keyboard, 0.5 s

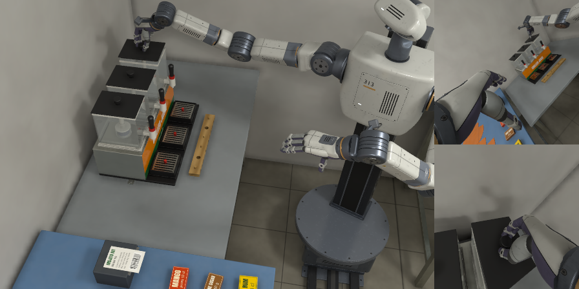R -303 1158 1641, -21 97 -12, -59 -3 81, 22, tips 14 27 124, 23 65 125, 7 64 125, -10 43 56, -22 42 51. L 252 1002 898, -31 93 19, 80 36 -48, 96, tips 15 12 123, 21 -106 124, 4 -106 125, -13 -107 122, -28 -104 102. Base. Camera 1527, 0 73 68, 100 -1 0

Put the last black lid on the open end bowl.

R> f13 s2 x15
